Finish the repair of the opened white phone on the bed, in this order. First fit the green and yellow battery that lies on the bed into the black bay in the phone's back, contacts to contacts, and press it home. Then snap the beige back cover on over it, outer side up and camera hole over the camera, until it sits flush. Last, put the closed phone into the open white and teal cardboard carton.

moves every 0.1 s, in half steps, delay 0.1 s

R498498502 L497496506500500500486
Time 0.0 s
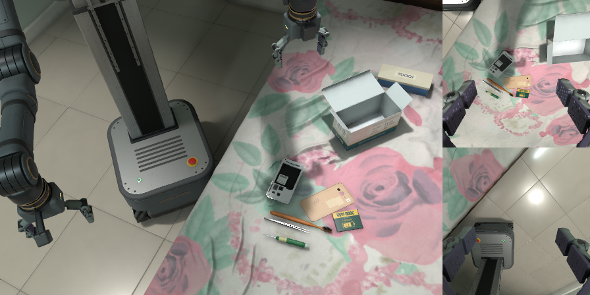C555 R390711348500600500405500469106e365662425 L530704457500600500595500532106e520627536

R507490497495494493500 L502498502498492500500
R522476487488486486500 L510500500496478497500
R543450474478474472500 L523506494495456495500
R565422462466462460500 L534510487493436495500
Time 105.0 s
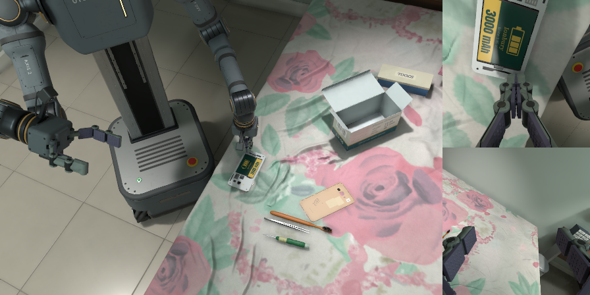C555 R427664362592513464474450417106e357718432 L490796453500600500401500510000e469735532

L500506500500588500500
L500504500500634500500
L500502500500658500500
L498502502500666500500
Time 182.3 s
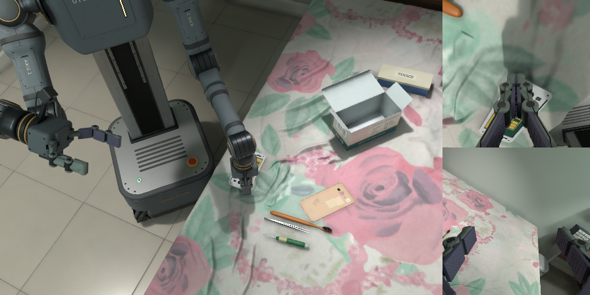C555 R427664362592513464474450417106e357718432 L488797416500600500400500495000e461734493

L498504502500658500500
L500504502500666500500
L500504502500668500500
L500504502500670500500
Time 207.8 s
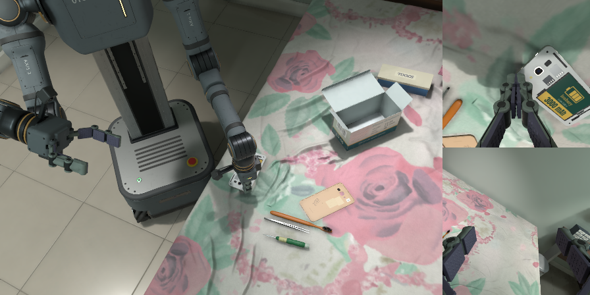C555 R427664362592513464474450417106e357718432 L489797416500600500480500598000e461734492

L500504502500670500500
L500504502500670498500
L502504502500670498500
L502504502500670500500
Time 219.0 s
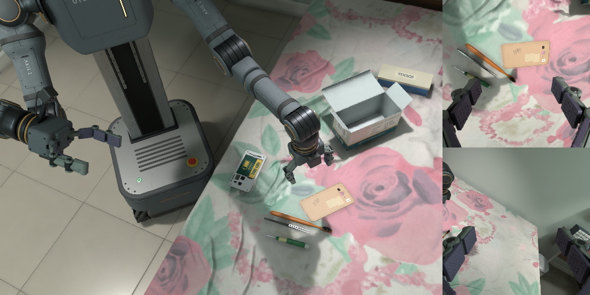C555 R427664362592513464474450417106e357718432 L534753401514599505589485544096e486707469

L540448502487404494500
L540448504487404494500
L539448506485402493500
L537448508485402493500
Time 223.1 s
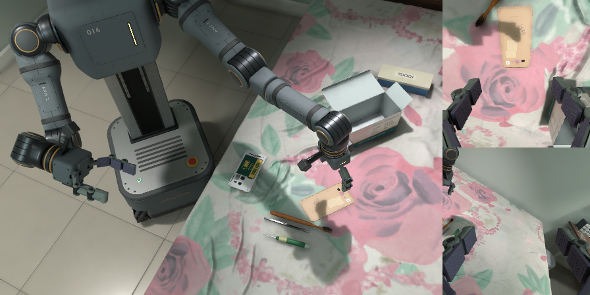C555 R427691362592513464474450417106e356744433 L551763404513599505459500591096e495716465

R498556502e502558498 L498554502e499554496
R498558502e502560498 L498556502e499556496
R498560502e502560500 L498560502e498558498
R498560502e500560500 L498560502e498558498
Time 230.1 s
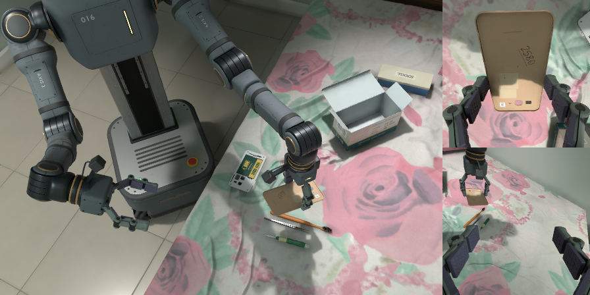C555 R441709356592537491502473404100e365727429 L520757386495600494461503592079e485711460

R551612559534462518500 L344460463491508529500
R541592559528466515500 L347458469493508529500
R528564551520474511500 L360458477494510527500
R518542541515482508500 L377460486496508524500
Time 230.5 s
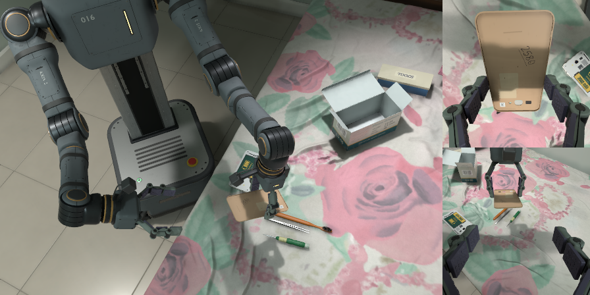C555 R450728364587545517523492403100e371722428 L497751379481598490464502593079e477714458

R508522526509490506500 L404468493497508520500
L432476497
L460484500499504508500
hold
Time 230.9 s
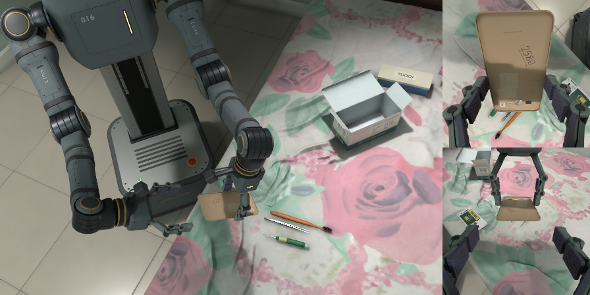C555 R452734368584547527531499405100e373720427 L481746377470595489467501594079e471716457

hold
L498496502500500502500
L500498502
hold
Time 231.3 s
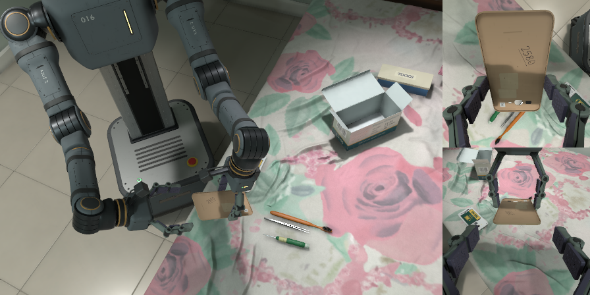C555 R452734369584547528531500405100e373720427 L478745377468594489468500595079e470716456

R501500504
R513506506
R529514511
R548524516
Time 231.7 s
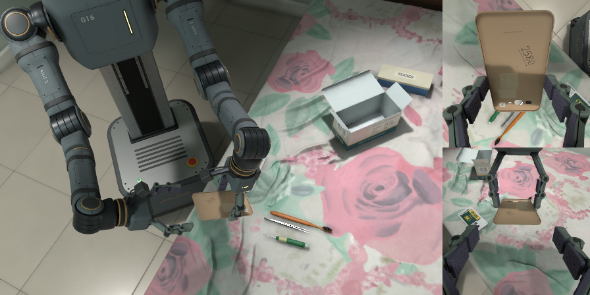C555 R453734369584547528531500405100e373720427 L478745377467594489468500595079e470716456

R558530519500500502500
R554526519
R542520517
hold
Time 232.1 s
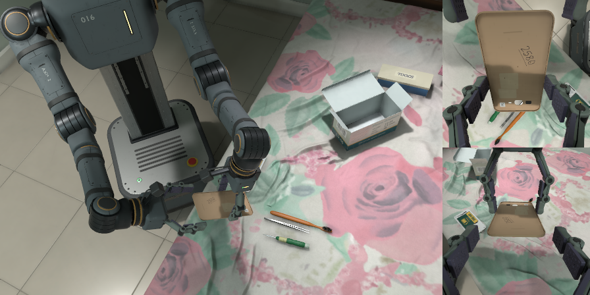C555 R461739371583547528532500405100e378718428 L478745377468594489468500595079e470716456

R511504508
hold
R499498504500500500476
hold
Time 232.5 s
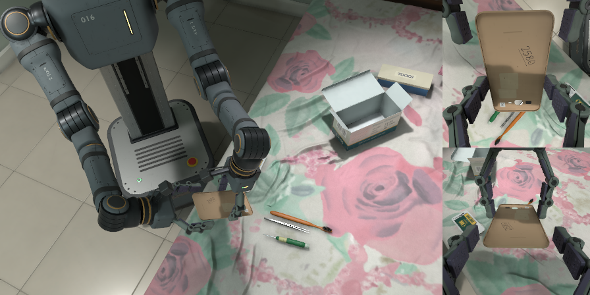C555 R464740372583548528531500405100e379718429 L478745377467594489468500595079e470716456

hold
hold
R498498502
hold
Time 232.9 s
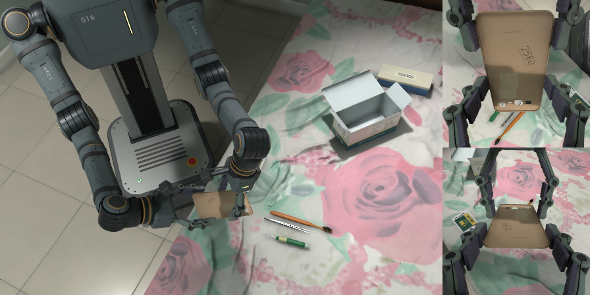C555 R464740372583548528531500405080e379718429 L478745377467594489468500595079e471716456

hold
R497498504500500500495
hold
hold
hold
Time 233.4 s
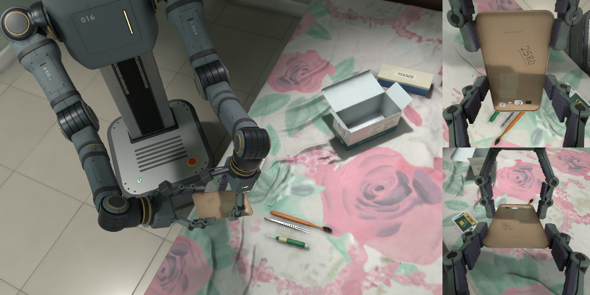C555 R464740372583548528531500405079e379718429 L478745377467594489468500595079e470716456

hold
hold
L498496502500500500519
hold
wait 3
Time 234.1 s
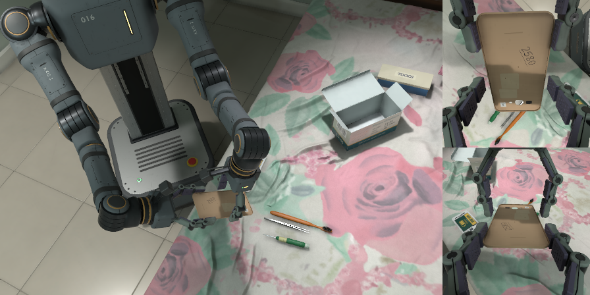C555 R464741372583548528531501405079e379718429 L478745377467594489468500595092e470716456

hold
R498498502510506504500
R498498502527516510500
R498498502554532519500 L498498502498500502500
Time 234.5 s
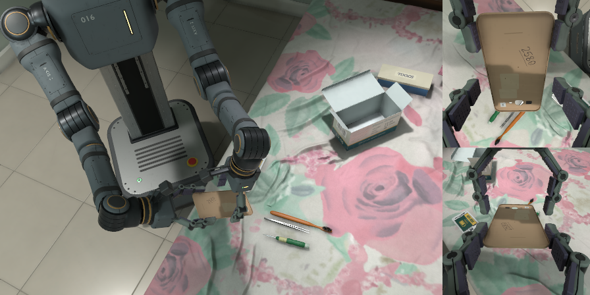C555 R464741372583548528531501405079e379718429 L478745377467594489468500595098e470716456

R498496502581546527500 L496498501497500504500
R498496502602558533500 L496500501497500506500
R498496502614566537500 L496500501499500508500
R498498502617568539500 L496500501499500508500
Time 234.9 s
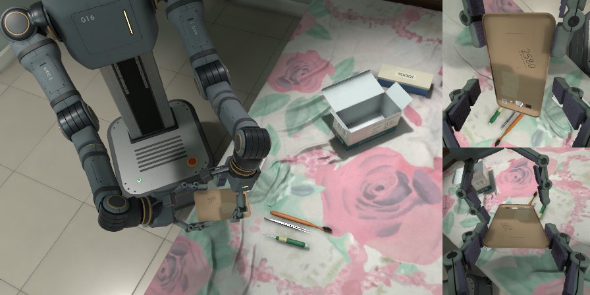C555 R464740372583548528509538408079e379718429 L477745377466593488468500595098e471716457

R497498504619570540500 L496498501499500508500
R499498504621570540500 L494496501497500508500
R499498504621570540500 L496496501497500508500
R500496502621570540500 L496498501
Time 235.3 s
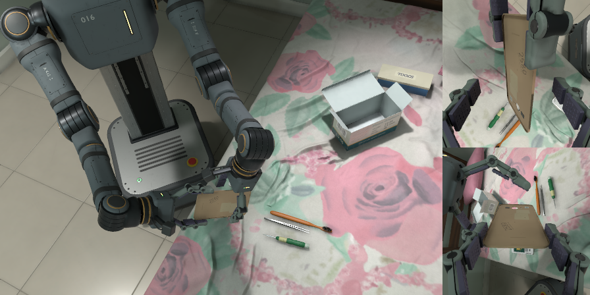C555 R464741372583548527468582453079e379718429 L477745376462592488468500595098e472716457

R498496502621570540500 L496498501497500506500
R498498502621570540500 L496498501499500506500
R497498504621570540500 L494498501499500508500
R497498504621570540500 L494498501499500508500
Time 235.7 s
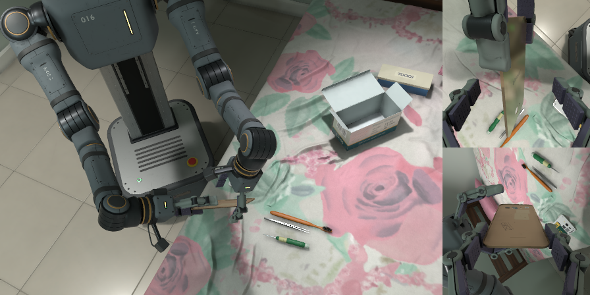C555 R464740372583548527445580526079e379718429 L476745376459590487468500595098e472717458

R497498504621570540500 L496498501497500508500
R498498502612564536500 L496498501497500506500
R498496502594554531500 L496498501497500506500
R498496502569540523500
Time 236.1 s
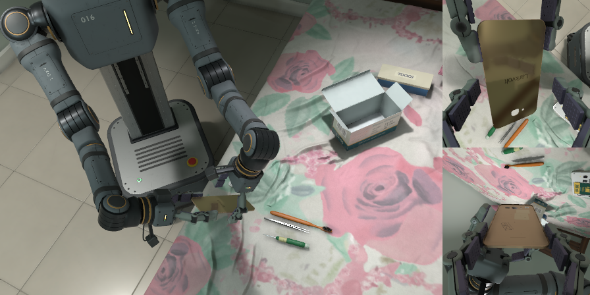C555 R464741372583548528454531583079e379718429 L476745376455588486469499595098e473717458

hold
hold
hold
L498498502500500500477
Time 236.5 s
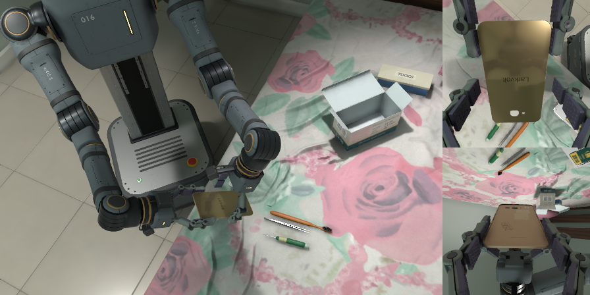C555 R464740372583548528468501595079e379718429 L476745376454587485469500595098e474717458

hold
hold
hold
hold
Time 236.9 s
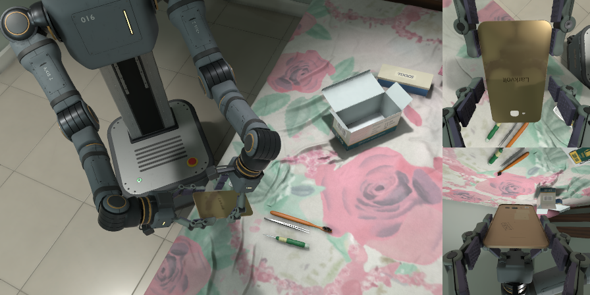C555 R464740372583548528469500595079e379718429 L476745376454587485469499595083e474717458

hold
hold
L498498502500500500495
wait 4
R498498502500500500520
hold
hold
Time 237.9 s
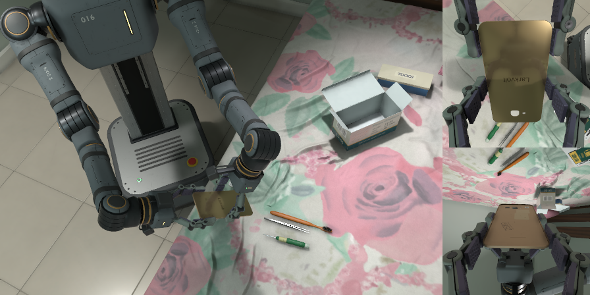C555 R464740372583548528469500595080e379718429 L476745376454587485468500595079e474717458

hold
hold
hold
R492492501
R477484494
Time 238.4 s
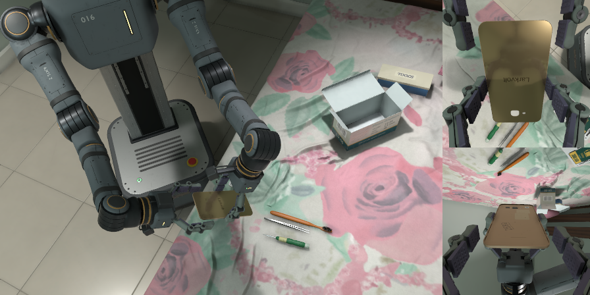C555 R464740372583548528469500595100e379718429 L476746376454587485469499595079e474717458

R459474489 L509504508498502500500
R442466482 L528518515498504498500
R442464484 L548538528491518492500
R449470488 L560560542481542483500
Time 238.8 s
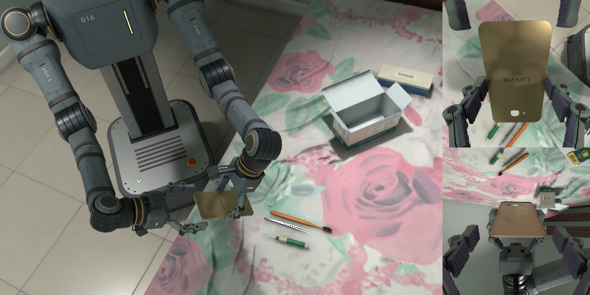C555 R459738370583548527469500595100e377719428 L477746377454587485469500595079e474717459

R466478495 L560574554472564475500
L555580564469578469500
L548576567469584467500
R496496501 L544572568471588467500
